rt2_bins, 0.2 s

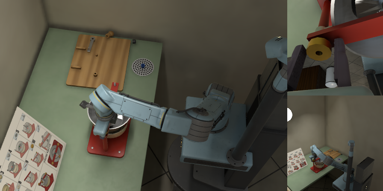R 504 254 193, 0 -1 -100, -12 -99 1, 43. Base. Camera 324 932 1473, 4 -55 -84, -99 -13 4

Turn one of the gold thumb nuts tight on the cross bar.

0 134 128 128 128 128 213 102 128 128 128
